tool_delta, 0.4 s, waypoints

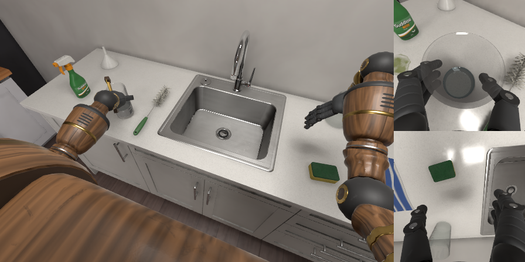R 464 519 436, 0 100 0, -93 0 38, 126, tips 0 -75 145, 23 74 147, 0 74 147, -23 74 147. L -364 628 696, -17 64 75, 97 0 22, 77, tips 0 49 145, 23 -41 146, 0 -45 147, -23 -45 147. Camera 724, 0 78 63, 100 0 0

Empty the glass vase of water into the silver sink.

R500500500 L518503482500501501485t500472496i500517498m500518499r500518499
